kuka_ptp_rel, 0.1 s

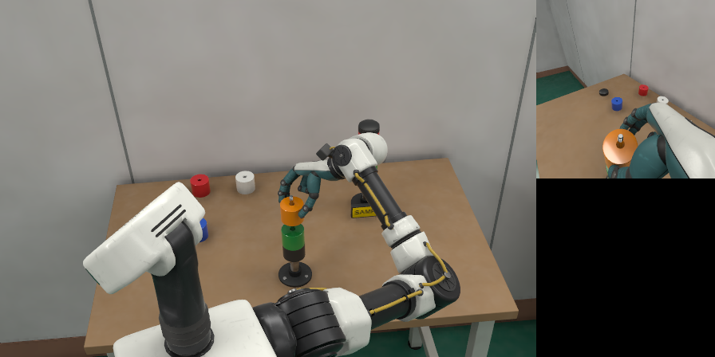R joints 29 60 102 94 -81 14, 487 -351 1046, -13 53 -83, 97 26 1, 49, tips 15 13 124, 24 77 125, 6 76 125, -10 42 61, -21 40 55. Torso joints 325. Base. Camera -586 60 2021, 75 -25 -61, -36 -93 -6

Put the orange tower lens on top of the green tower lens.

PTP_REL {A1 -0.79, A2 -0.18, A3 -0.11, A4 -0.21, A5 0.61, A6 -0.56}
GRIP(33.2)
SET_thumb({thumb_x 0.0, thumb_y 3.0, thumb_z 0.0})
SET_index({index_x 0.1, index_y -2.1, index_z 0.4})
SET_middle({middle_x -0.1, middle_y -1.3, middle_z 0.0})
